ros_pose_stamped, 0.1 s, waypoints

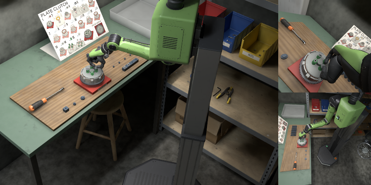R 458 -234 968, 0 0 -100, 97 -23 0, 4, tips 18 33 106, 19 60 108, 6 43 71, -10 41 63. Base. Camera -66 1304 2317, 13 -71 -69, -98 -21 4
pose: {position: {x: 0.4580, y: -0.2337, z: 0.9678}, orientation: {x: -0.786, y: -0.619, z: 0.000, w: 0.000}}
gripper: {position: 0.0040}
thumb: {thumb_x: 0.0180, thumb_y: 0.0327, thumb_z: 0.1058}
index: {index_x: 0.0186, index_y: 0.0601, index_z: 0.1078}
middle: {middle_x: 0.0065, middle_y: 0.0434, middle_z: 0.0709}
ring: {ring_x: -0.0103, ring_y: 0.0411, ring_z: 0.0630}
base: {forward: 0.0000, left: 0.0000, turn_left: 0.000}

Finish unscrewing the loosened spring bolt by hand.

pose: {position: {x: 0.4573, y: -0.2337, z: 0.9677}, orientation: {x: -0.785, y: -0.620, z: -0.005, w: -0.004}}
gripper: {position: 0.0000}
thumb: {thumb_x: 0.0176, thumb_y: 0.0410, thumb_z: 0.1037}
index: {index_x: 0.0196, index_y: 0.0491, index_z: 0.1046}
middle: {middle_x: 0.0065, middle_y: 0.0434, middle_z: 0.0710}
ring: {ring_x: -0.0102, ring_y: 0.0411, ring_z: 0.0631}
